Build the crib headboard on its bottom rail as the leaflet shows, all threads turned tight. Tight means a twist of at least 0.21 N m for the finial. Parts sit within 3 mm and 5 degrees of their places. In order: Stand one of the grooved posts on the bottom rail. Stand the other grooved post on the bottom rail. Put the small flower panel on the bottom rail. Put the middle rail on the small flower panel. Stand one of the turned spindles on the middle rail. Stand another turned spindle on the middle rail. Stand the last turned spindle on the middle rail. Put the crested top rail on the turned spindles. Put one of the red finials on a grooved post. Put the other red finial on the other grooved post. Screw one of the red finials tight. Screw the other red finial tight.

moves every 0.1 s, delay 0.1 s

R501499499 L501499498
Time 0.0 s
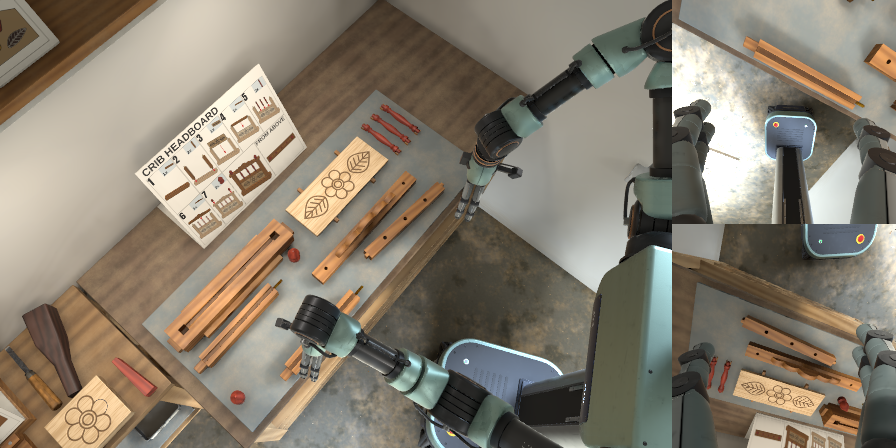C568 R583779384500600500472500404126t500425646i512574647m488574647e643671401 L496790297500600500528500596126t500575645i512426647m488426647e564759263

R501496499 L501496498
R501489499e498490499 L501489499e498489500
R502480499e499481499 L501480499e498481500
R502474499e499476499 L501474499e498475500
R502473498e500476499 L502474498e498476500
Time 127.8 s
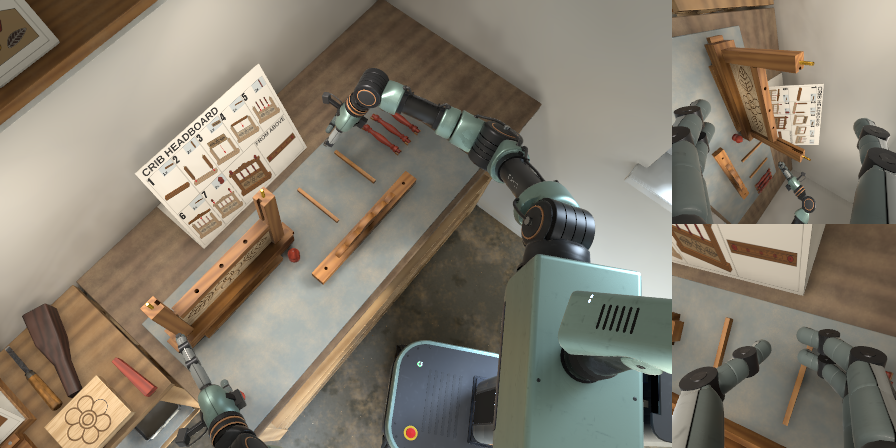C568 R507817441464593499541517589024t500479645i512520647m488520646e598765403 L444748279455557568468418548126t500575645i512426647m488426647e523774229

R554515522498513481500
R554513521498513481500
R548512517499511483500
R541512513499509486500
R531512508500507489500
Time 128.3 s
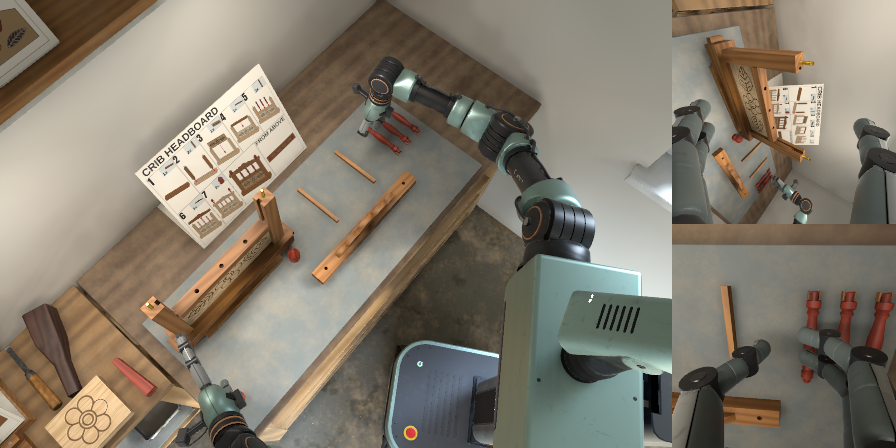C568 R533825452493600500562504578024t500479645i512520647m488520646e602762405 L445748279455557568468418548126t500575645i512426647m488426647e523774229

R519511504500504493500
R510509501
R504504499500500499500
hold
hold
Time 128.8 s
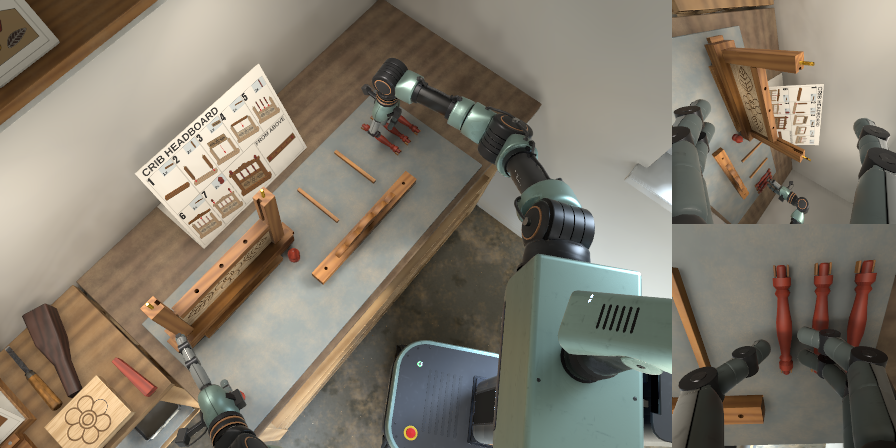C568 R539829453500600499565500576024t500479645i512520647m488520646e602763405 L444748279455558568468418548126t500575645i512426647m488426647e523774229

R501504498
R501510498501500500500
R501516499
R501518499
R501520498
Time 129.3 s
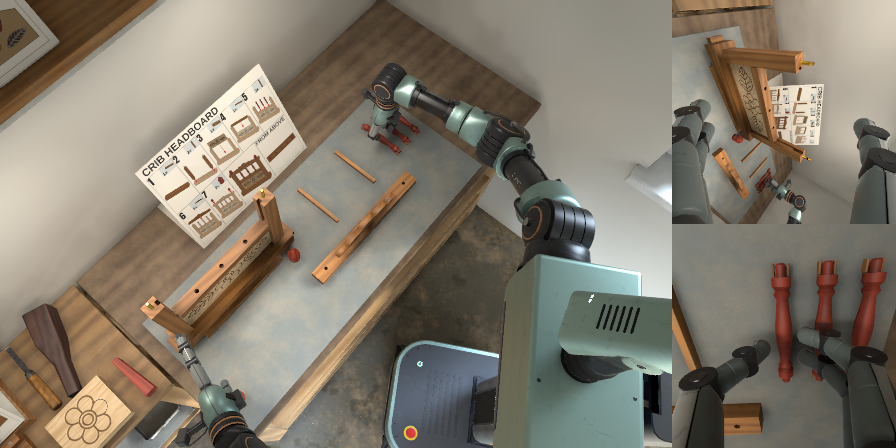C568 R539836453500600500565500576024t500479645i512520647m488520646e600766403 L444748279455557568468418548126t500575645i512426647m488426647e523774229

R501518499
R501512499
R501506499
hold
hold
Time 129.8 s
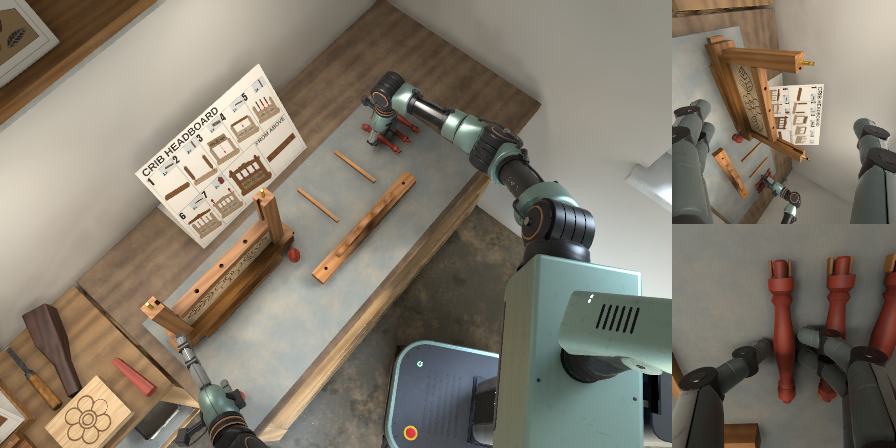C568 R539841453500600500565500576024t500479645i512520647m488520646e597768401 L444748279455557568468418548126t500575645i512426647m488426647e523774229

hold
Rt500503500i500496500m500496500
Rt500504500i500495500
Rt500504500i500495500m500496500
Rt500504500i500495500m500495500
Rt500502500i500495500
